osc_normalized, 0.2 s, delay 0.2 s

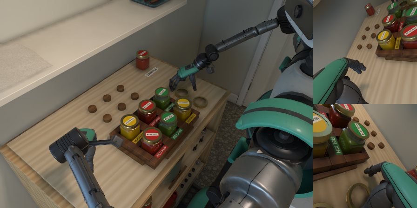R 480 -251 63, -1 1 -100, 80 61 0, 96, tips 15 -11 123, 24 103 125, 6 104 126, -10 40 66, -22 39 59. L 464 338 189, 1 0 -100, -71 71 0, 90, tips 15 6 124, 23 -99 125, 6 -99 126, -10 -40 66, -22 -39 60. Base. Camera 76 574 812, 41 -60 -69, -80 -59 4

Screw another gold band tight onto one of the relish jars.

[0.004, -0.010, -0.008, -0.010, 0.002, 0.028, -1.00, 0.000, 0.000, 0.000, 0.000, 0.000, 0.000, 0.000, 0.000, 0.000, 0.000, 0.000, 0.000, 0.000, 0.000, 0.000, 0.000, 0.000, 0.000, 0.000, 0.000, 0.000, -0.89, 0.000, 0.000, 0.000, 0.000, 0.000, 0.000, 0.000, 0.000, 0.000, 0.000, 0.000, 0.000, 0.000, 0.000, 0.000, 0.000, 0.000, 0.000]
